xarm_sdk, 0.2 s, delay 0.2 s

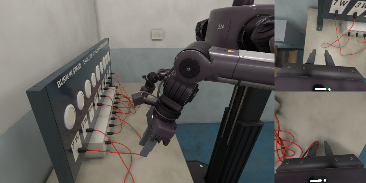R 403 -403 30, 24 -34 -91, -82 -58 0, 26. L 466 345 258, 41 0 -91, 0 -100 0, 30. Base. Camera 495 669 596, -3 -90 -43, -100 3 -1
right.set_servo_cartesian([403.1, -402.6, 30.3, -179.9, -24.5, -54.7])
right.set_gripper_position(201)
left.set_servo_cartesian([465.9, 345.4, 258.0, -180.0, -24.1, 0.0])
left.set_gripper_position(232)
base.move(0.0, 0.0, 0.0)

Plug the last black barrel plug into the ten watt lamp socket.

right.set_servo_cartesian([395.0, -369.7, 73.7, -180.0, -25.8, -34.1])
left.set_servo_cartesian([465.7, 345.7, 258.0, -180.0, -24.2, 0.0])
base.move(0.1, 0.0, 0.0)
